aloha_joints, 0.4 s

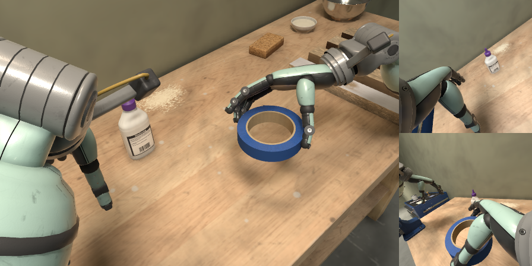R joints 35 48 -28 125 81 -57 47, 462 -83 155, -21 75 -63, 93 34 10, 96, tips 14 -17 120, 21 120 115, 3 106 123, -14 101 120. L joints 67 40 -39 118 52 -110 51, 536 200 208, 0 0 -100, -100 0 0, 96, tips 15 12 123, 21 -106 124, 4 -106 125, -13 -107 122. Torso joints 384. Camera 218 233 522, 59 -42 -69, -63 -77 -7
[1.173, 0.691, -0.681, 2.062, 0.907, -1.926, 0.887, 1.00, 0.015, 0.012, 0.123, 0.021, -0.106, 0.124, 0.004, -0.106, 0.125, -0.013, -0.107, 0.122, 0.614, 0.838, -0.482, 2.187, 1.409, -0.996, 0.818, 1.00, 0.014, -0.017, 0.120, 0.021, 0.120, 0.115, 0.003, 0.106, 0.123, -0.014, 0.101, 0.120, 0.384]

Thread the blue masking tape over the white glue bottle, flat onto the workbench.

[1.172, 0.692, -0.681, 2.062, 0.908, -1.926, 0.887, 1.00, 0.015, 0.012, 0.123, 0.021, -0.106, 0.124, 0.004, -0.106, 0.125, -0.013, -0.107, 0.122, 0.808, 0.693, -0.555, 2.018, 1.388, -1.073, 0.826, 1.00, 0.012, -0.008, 0.123, 0.021, 0.120, 0.115, 0.003, 0.102, 0.123, -0.012, 0.090, 0.121, 0.384]
